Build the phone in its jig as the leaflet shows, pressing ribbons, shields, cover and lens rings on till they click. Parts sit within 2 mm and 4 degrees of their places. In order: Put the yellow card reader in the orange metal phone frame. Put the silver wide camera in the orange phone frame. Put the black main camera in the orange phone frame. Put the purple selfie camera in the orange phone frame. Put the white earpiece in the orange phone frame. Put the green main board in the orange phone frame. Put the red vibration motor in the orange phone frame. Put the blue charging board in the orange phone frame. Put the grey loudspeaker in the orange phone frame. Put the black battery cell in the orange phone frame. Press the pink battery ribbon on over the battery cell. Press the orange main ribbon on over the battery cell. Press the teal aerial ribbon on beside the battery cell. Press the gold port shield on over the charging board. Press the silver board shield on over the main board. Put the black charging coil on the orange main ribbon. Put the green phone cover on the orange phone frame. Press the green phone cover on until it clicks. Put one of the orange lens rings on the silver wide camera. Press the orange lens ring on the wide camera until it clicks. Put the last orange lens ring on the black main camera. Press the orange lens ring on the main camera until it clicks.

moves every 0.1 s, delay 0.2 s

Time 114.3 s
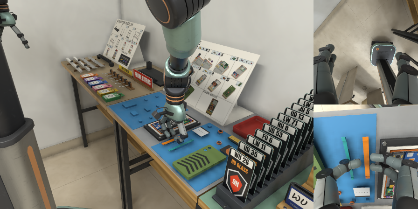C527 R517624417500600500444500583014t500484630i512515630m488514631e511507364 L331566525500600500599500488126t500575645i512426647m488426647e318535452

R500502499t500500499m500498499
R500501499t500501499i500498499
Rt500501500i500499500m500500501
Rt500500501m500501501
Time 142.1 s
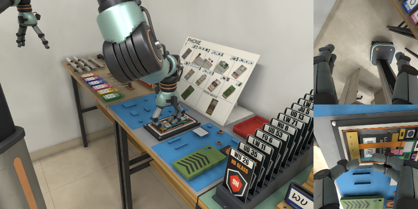C527 R518620433500600501583499555024t500479629i512520630m488520630e496531362 L356566527500600500596500472126t500575645i512426647m488426647e331535456

R550500493
R538501493
R526501495500499499500
R517502496
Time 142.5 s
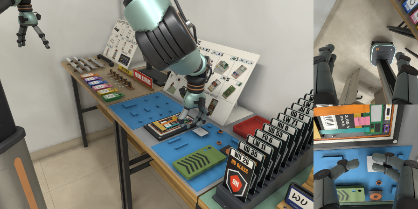C527 R538620431499600500583500555024t500479629i512520630m488520630e508525366 L356566527500600500596500472126t500575645i512426647m488426647e331535456

R509502498
R503502498
hold
hold
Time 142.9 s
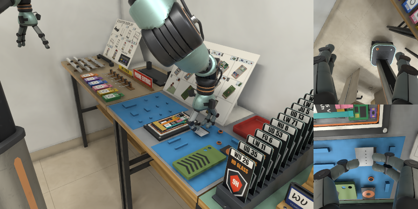C527 R543621430500600500583500556024t500479629i512520630m488520630e510525368 L356566527500600500596500472126t500575645i512426647m488426647e331535456

hold
R500500500t500492500i500508500m500508500
R500502500t500489501i500511500m500511500
R500502500
R499502500
R499503499t500499500
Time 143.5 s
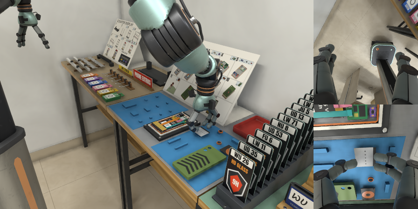C527 R544622430500600500583500556040t500471630i512527631m488527630e509526368 L356566527500600500596500472126t500575645i512426647m488426647e331535456

R499504499t500500499
R500504499
R500503500
R500502500
